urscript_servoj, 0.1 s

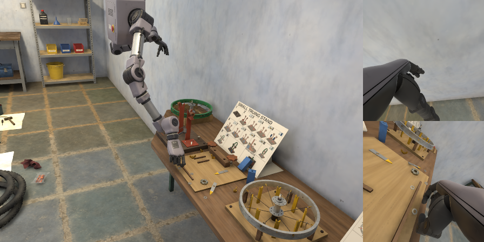R joints -33 38 57 -4 -34 117, 69 -708 35, 0 0 -100, -9 -100 0, 13, tips 16 27 108, 23 66 110, 5 44 74, -11 40 66, -27 37 60. L joints -5 38 126 17 -86 41, 440 419 362, 0 0 -100, -93 -38 0, 96, tips 15 12 123, 26 -105 124, 5 -106 125, -16 -106 122, -40 -102 103. Torso joints 678. Base. Camera -505 -1798 871, 42 80 -42, 90 -44 6
servoj([-0.5744, 0.6663, 0.9922, -0.0684, -0.5947, 2.0467]) # right
rq_move(220) # right
set_thumb([0.016, 0.027, 0.108]) # right
set_index([0.023, 0.066, 0.110]) # right
set_middle([0.005, 0.044, 0.074]) # right
set_ring([-0.011, 0.040, 0.066]) # right
set_little([-0.027, 0.037, 0.060]) # right
servoj([-0.0807, 0.6691, 2.2067, 0.2904, -1.5020, 0.7190]) # left
rq_move(0) # left
set_thumb([0.015, 0.012, 0.123]) # left
set_index([0.026, -0.105, 0.124]) # left
set_middle([0.005, -0.106, 0.125]) # left
set_ring([-0.016, -0.106, 0.122]) # left
set_little([-0.040, -0.102, 0.103]) # left
set_torso([0.678])
set_base([0.000, 0.000, 0.0000])

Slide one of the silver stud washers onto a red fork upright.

servoj([-0.5441, 0.6527, 0.9560, -0.0827, -0.5802, 2.0338]) # right
set_thumb([0.015, 0.027, 0.108]) # right
set_middle([0.005, 0.043, 0.075]) # right
set_ring([-0.011, 0.040, 0.067]) # right
servoj([-0.0796, 0.6696, 2.2064, 0.2909, -1.5024, 0.7188]) # left
